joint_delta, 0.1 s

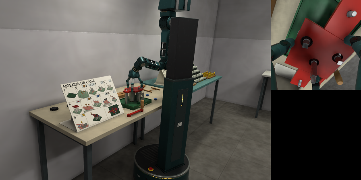R joints -94 -9 114 -38 -92 -111, 129 269 135, 0 0 -100, -95 -33 0, 113, tips 0 -57 153, 60 35 153, -59 34 153. Torso joints 839. Base. Camera -1232 1175 576, 80 -54 -27, -55 -83 4

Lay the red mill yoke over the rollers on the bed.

R500499498501502502485t500528496i451473493m549474491
